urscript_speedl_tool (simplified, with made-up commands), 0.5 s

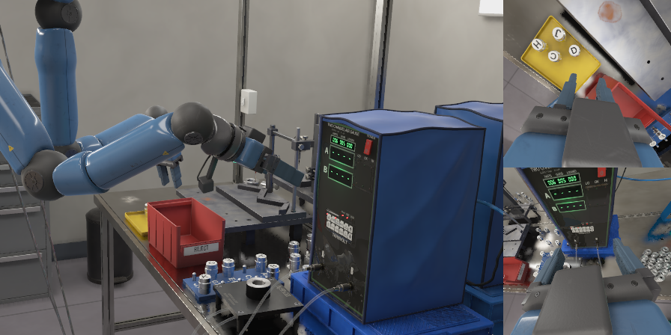R 67 309 1214, 73 49 49, 56 0 -83, 94. L -230 544 1952, 18 95 26, 85 -1 -53, 39. Base. Camera 707, 1 24 97, 100 -4 0

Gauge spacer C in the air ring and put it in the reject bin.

right: speedl(in_tool([0.000, 0.000, 0.000, 0.00, 0.00, 0.00]), a=5)
right: rq_move(0)
left: speedl(in_tool([0.009, -0.153, 0.134, 0.17, -0.01, -0.51]), a=5)
left: rq_move(148)
set_base([0.000, 0.000, 0.000])
